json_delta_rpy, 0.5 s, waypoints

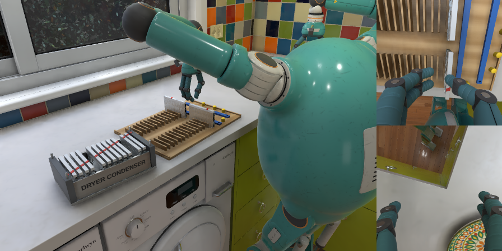R 311 -348 201, 1 1 -100, 84 54 1, 126, tips 0 -75 146, 12 74 147, -12 74 147. L 371 216 129, 0 1 -100, 26 -96 -1, 18, tips 0 18 145, 12 -17 147, -12 -17 146. Base. Camera -514 767 525, 77 -46 -45, -52 -85 -3

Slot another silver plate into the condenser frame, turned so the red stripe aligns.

{"right": {"position": {"x": -0.4, "y": 0.3, "z": 0.0}, "rotation": {"roll": 0.1, "pitch": 0.1, "yaw": 0.1}}, "left": {"position": {"x": 5.4, "y": -21.3, "z": -1.0}, "rotation": {"roll": -0.3, "pitch": -0.3, "yaw": -1.4}, "thumb": {"thumb_x": 0.0, "thumb_y": 0.3, "thumb_z": 0.0}, "index": {"index_x": 0.0, "index_y": -0.3, "index_z": 0.1}, "middle": {"middle_x": 0.0, "middle_y": 0.4, "middle_z": 0.1}}, "base": {"forward": -0.2, "left": -0.3, "turn_left": 0.0}}
